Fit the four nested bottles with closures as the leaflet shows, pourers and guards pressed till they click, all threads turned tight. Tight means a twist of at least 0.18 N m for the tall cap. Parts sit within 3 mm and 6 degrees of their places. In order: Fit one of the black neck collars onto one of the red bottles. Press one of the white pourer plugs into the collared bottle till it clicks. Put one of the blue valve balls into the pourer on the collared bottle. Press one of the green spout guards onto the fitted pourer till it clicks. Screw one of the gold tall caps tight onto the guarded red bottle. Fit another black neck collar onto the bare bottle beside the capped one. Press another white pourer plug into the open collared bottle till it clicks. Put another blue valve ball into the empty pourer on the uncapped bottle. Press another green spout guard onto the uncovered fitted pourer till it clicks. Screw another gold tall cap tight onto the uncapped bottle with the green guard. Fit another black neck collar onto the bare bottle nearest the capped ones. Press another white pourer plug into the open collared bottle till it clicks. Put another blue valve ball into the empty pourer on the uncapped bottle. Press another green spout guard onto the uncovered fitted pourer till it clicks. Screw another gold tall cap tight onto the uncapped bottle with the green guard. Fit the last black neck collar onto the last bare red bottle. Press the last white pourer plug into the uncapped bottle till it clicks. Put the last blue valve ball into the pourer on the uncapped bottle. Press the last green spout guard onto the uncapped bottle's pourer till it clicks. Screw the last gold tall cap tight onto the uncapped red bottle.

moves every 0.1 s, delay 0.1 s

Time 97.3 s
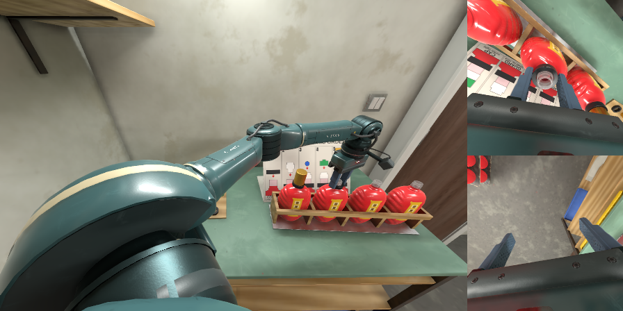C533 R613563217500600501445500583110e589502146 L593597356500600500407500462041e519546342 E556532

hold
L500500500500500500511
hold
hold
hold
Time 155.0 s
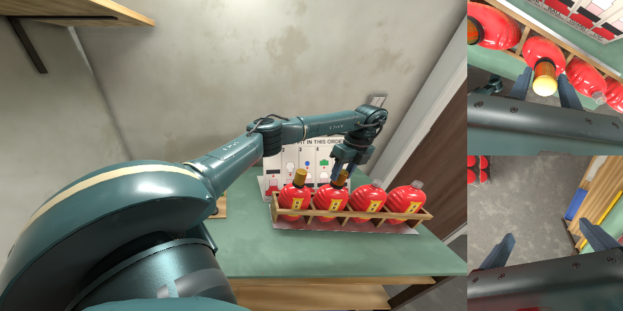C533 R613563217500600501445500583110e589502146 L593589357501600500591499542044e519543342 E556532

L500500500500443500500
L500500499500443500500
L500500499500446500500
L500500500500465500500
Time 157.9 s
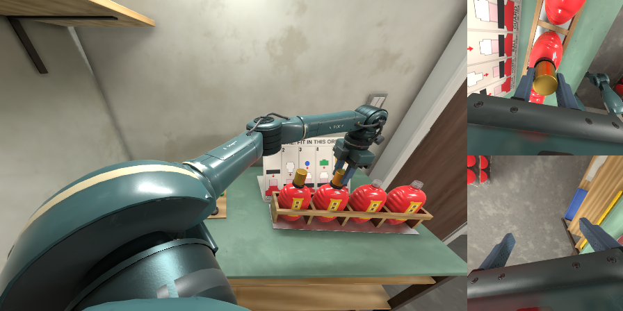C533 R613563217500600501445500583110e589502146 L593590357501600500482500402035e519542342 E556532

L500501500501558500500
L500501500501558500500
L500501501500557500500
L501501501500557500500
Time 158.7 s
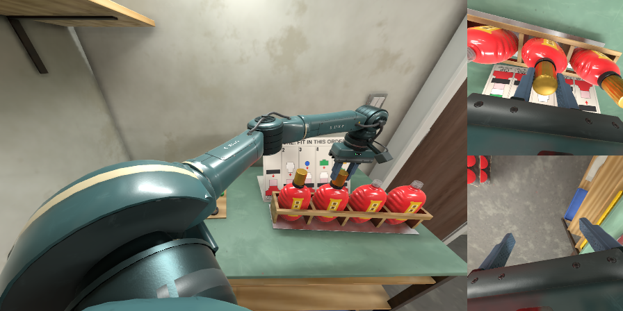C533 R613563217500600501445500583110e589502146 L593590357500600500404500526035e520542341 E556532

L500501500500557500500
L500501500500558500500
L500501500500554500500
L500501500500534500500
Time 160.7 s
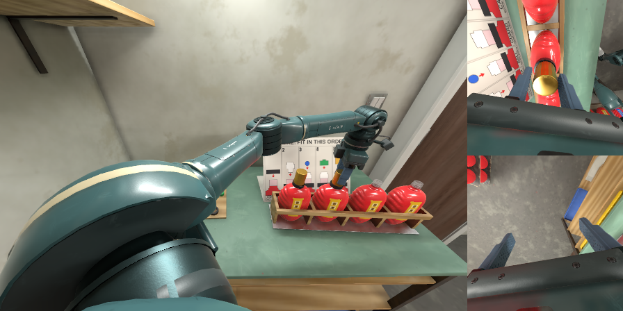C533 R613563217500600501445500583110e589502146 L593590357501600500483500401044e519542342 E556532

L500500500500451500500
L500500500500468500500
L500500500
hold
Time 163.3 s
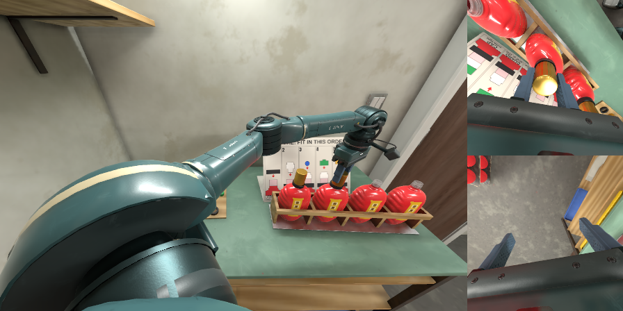C533 R613563217500600501445500583110e589502146 L593590357501600500416501446035e519542342 E556532

hold
hold
L500500500500500500513
hold
hold
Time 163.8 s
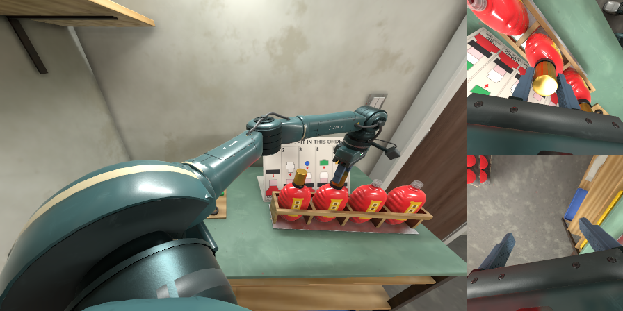C533 R613563217500600501445500583110e589502146 L593590357501600500416501446047e519542342 E556532

hold
hold
L500490500
L500477500
L500468500
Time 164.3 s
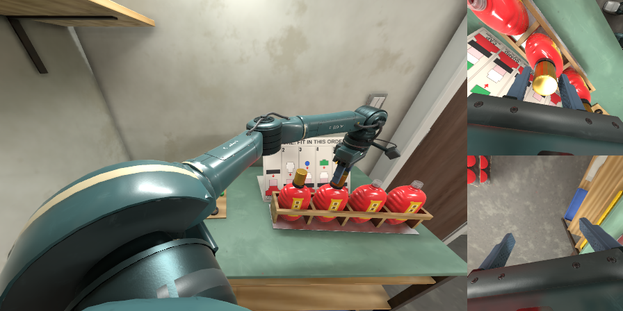C533 R613563217500600500445500583110e589502146 L593588357501600500416501446048e519540342 E556532

L500468500
L500474500
L500481500
L500489500
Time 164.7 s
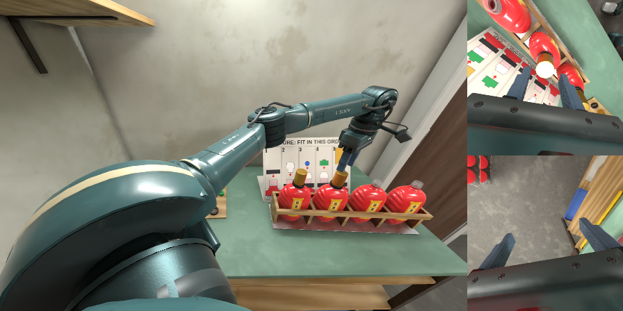C533 R613563217500600501445500583110e589502146 L593576357501600500416501446048e521534340 E556532

hold
hold
hold
L500500500 B504497500
B514490500
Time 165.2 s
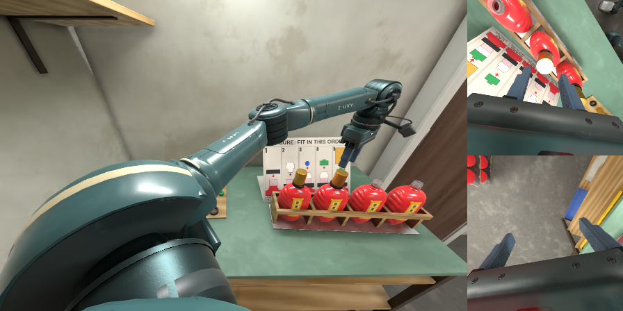C533 R613563217500600501445500583110e589502146 L593574357501600500416501446048e521534340 E556532

B527481500
B538474501
B544470501
B544470501
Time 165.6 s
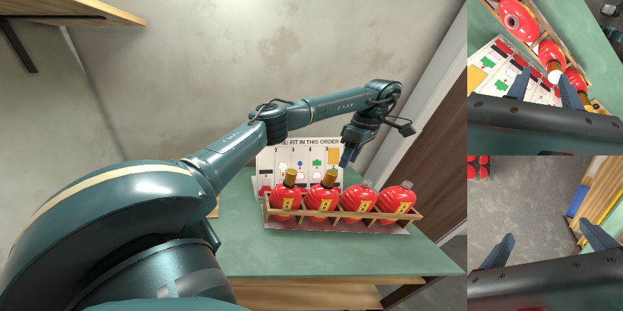C533 R613563217501600501445500583110e592502146 L593574357501600500416501446048e524534340 E556532

B539473500
B531479500
B520486500
hold
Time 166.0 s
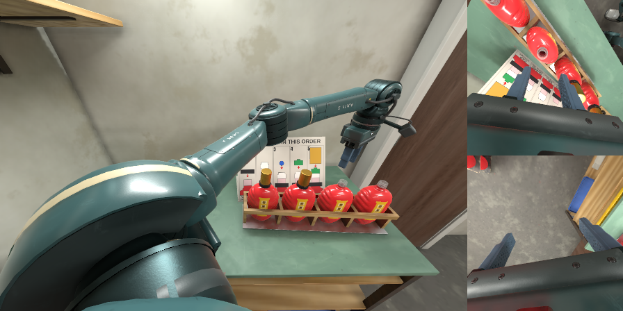C533 R613563217500600501445500583110e589502146 L593574357500600500416500446048e521534340 E556532

hold
hold
hold
hold
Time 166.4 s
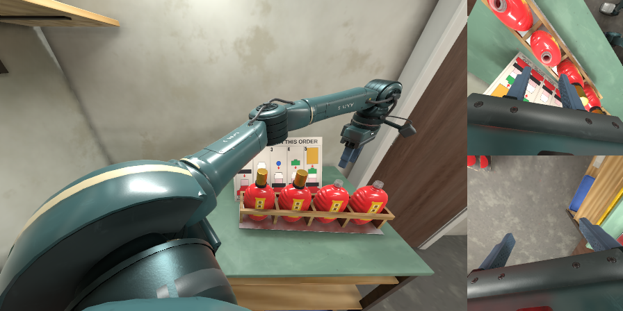C533 R614563217500600501445500583110e589502146 L593573357501600500416501446048e521534340 E556532

hold
hold
hold
hold
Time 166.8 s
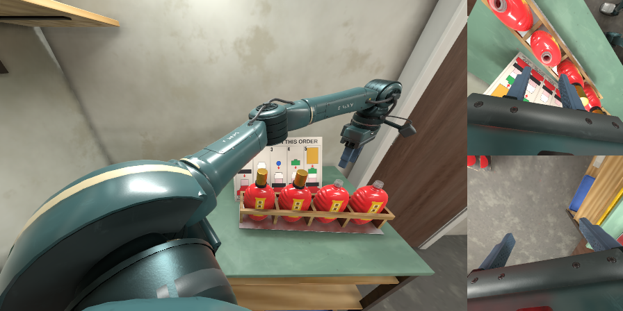C533 R613563217500600501445500583110e589502146 L593574357501600500416501446048e521534340 E556532

L488500503500500500504
L474499505
L459499509
L451499511
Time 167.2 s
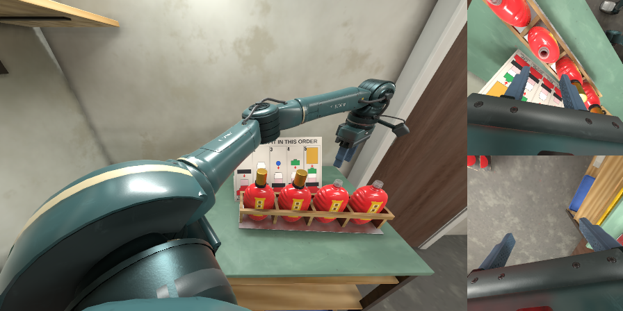C533 R613563217500600501445500583110e589502146 L586573358501600501416501446052e510535347 E556532

L446499512
L444499511500501501500
L444500511
L444500512499501500500
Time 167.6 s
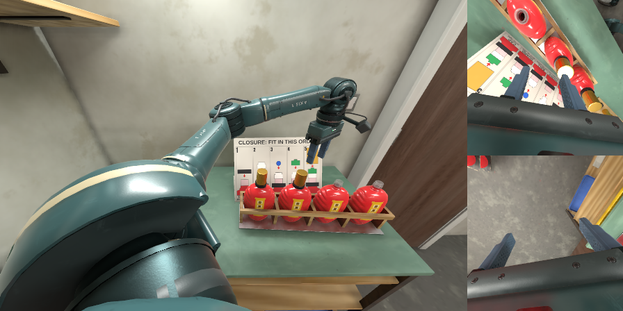C533 R613563217500600501445500583110e589502146 L563573363501600501415501447052e487537356 E556532

L444501512
L444502512
L445504511
L445506511500501501500
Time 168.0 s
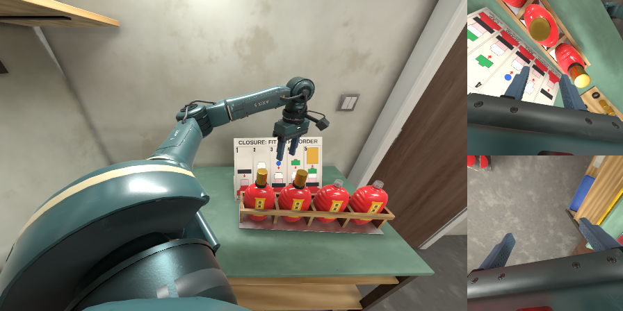C533 R613563217500600501445500583110e589502146 L540574368502600501415502447052e465540357 E556532

L445509512
L446512512
L447515511
L449518511
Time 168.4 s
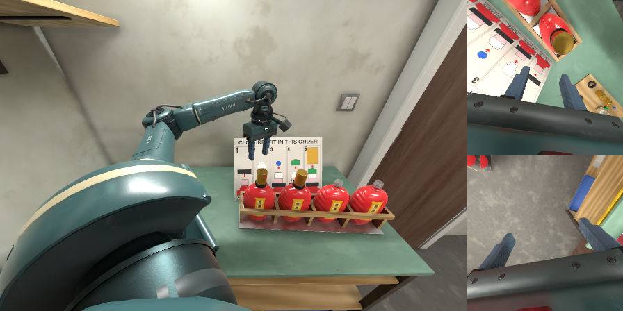C533 R613563217500600501445500583110e589502146 L517578373501600501415501448052e443542352 E556532

L449521511
L450524511500501500500
L451526510
L453528510
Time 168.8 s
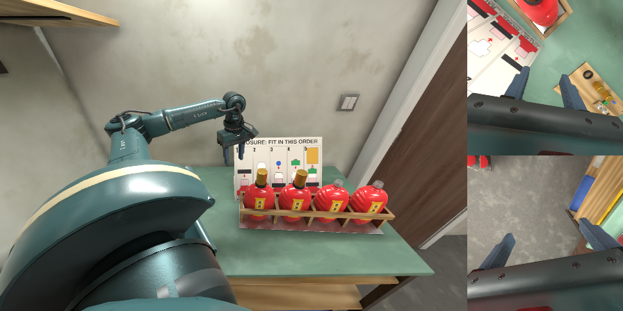C533 R613563217500600501445500583110e589502146 L498586377501600501414501448052e430542345 E556532

L453529510e472500478
L454530510500500501500e477502480
L454531510
L455532510500501500500
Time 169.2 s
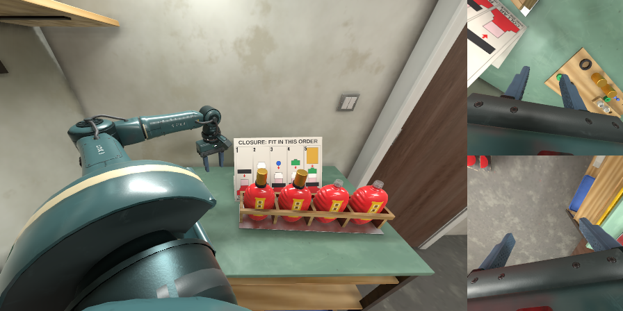C533 R613563217500600501445500583110e589501146 L475600381500600501414501449052e416542333 E556532

L455532510
L455532510
L455532509
L455532509
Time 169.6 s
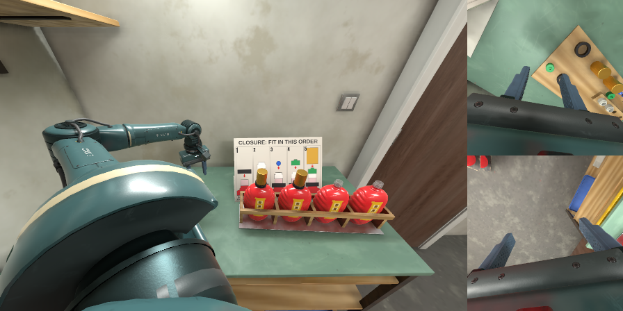C533 R613563217500600501445500583110e589502146 L456614386501600500414501450052e411540328 E556532

L459530509500501500500
L463527508e498505498
L471521506
L479515504
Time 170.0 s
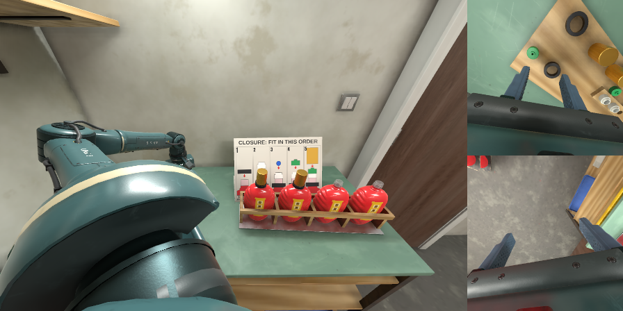C533 R613563217500600501445500583110e589502146 L440626389501600500413501450052e410542326 E556532

L490508502
L497503501
hold
hold
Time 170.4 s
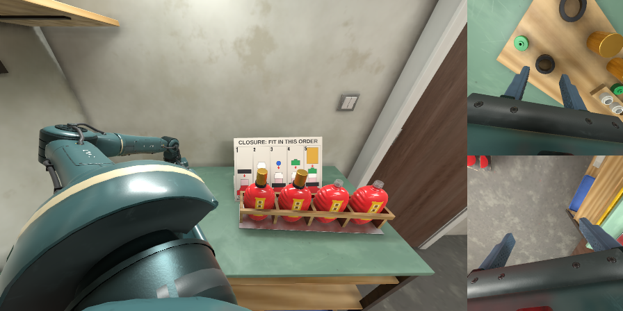C533 R613563217500600501445500583110e589501146 L436629390501600500413501450052e410542327 E556532

L500512500500500501500
L500523500
L500527501
L499523501
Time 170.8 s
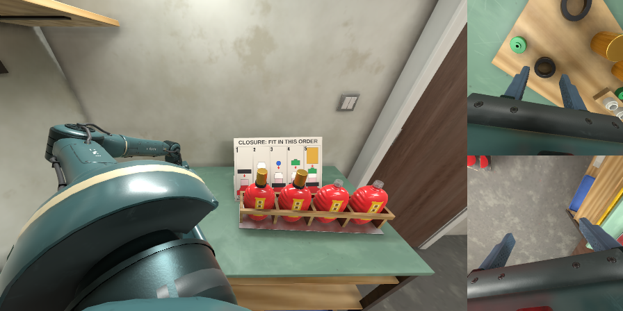C533 R613563217500600501445500583110e589501146 L435637390500600500413500450052e413543330 E556532

L500516500
L500510500
L500507500
L500505500
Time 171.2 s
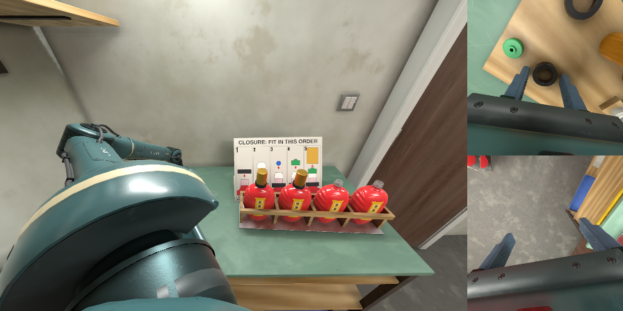C533 R613563217500600501445500583110e589501146 L435642390500600500413500450052e415543333 E556532

L500503500
L500502500
hold
hold
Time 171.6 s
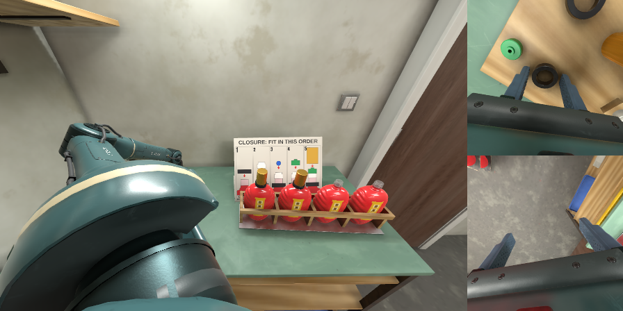C533 R613563217500600501445500583110e589501146 L435643390500600500413500451052e415543333 E556532

L500500500500500500485
hold
hold
hold
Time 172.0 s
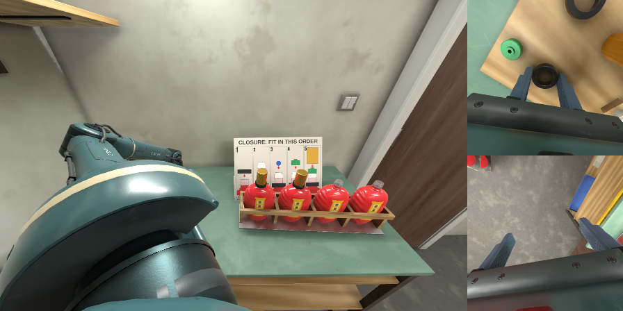C533 R613563217500600501445500583110e589501146 L435643390500600500413500450041e415543333 E556532

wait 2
L500485500e492500491
L503470499
L513463496
L526463494
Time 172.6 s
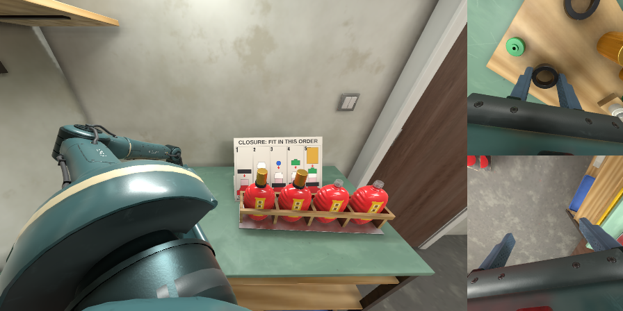C533 R613563217500600500445500583110e589501146 L436637390500600500413500451041e413543330 E556532

L535463493
L537462492e497499496
L538462491
L540462491
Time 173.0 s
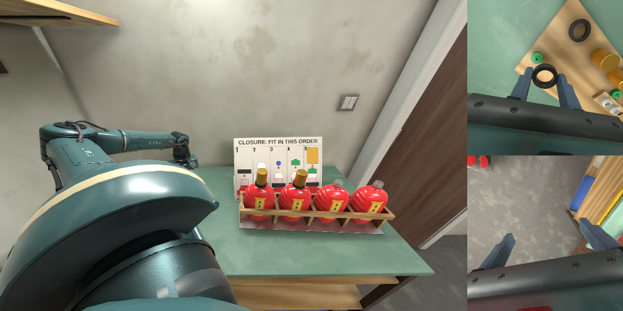C533 R613563217500600500445500583110e589501146 L451619387500600501413500450041e411541327 E556532

L541464491
L543466491
L543467491
L544468490
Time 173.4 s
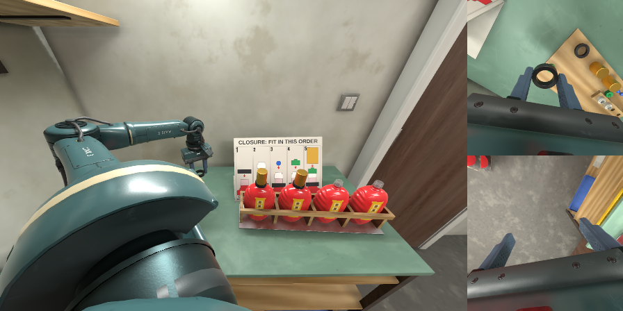C533 R613563217500600500445500583110e589501146 L466605383500600501413500450041e413541330 E556532

L545469490
L546471490
L547473490
L549475489
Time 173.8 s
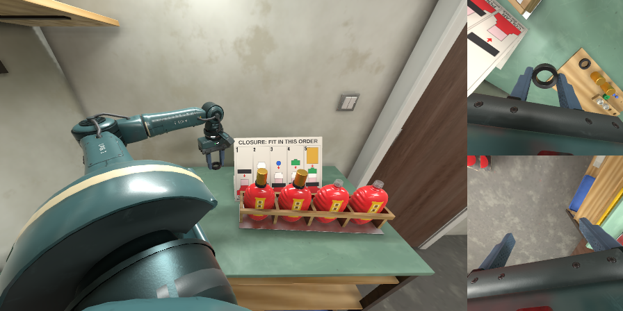C533 R613563217500600500445500583110e589501146 L487591379500600500413500450041e425542341 E556532

L549477489
L550479489
L551481489
Re500499500 L552483489e544495519
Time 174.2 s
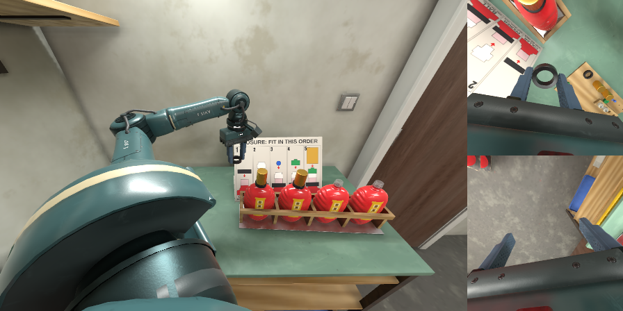C533 R613563217500600500445500583110e589501146 L508581374500600500413500450041e441542351 E556532

L553486489
L553488488
L554493488
L554495489
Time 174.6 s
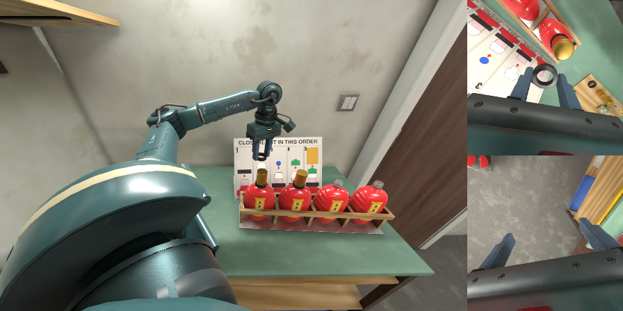C533 R613563217500600501445500583110e589501146 L530575369500600500413500450041e462540357 E556532

L554497488
L554499488
L554503488
L554506488
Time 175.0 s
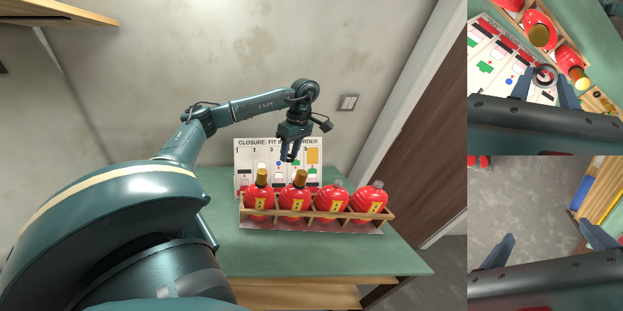C533 R613563217500600500445500583110e589501146 L553574364500600500413500450041e484539357 E556532

L553508488
L553510488
L553513489
L551515489
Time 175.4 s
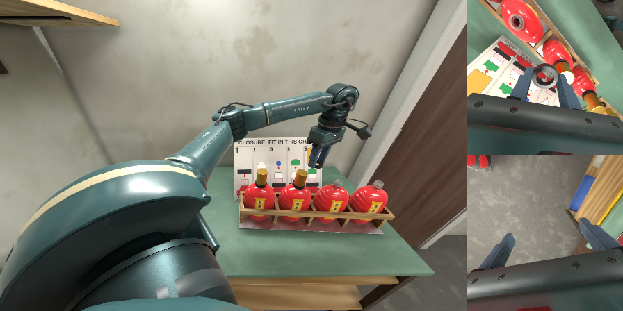C533 R613563217500600500445500583110e589501146 L576578359500600500413499450041e506539350 E556532

L543514491
L533512493
L518511497
L506510500
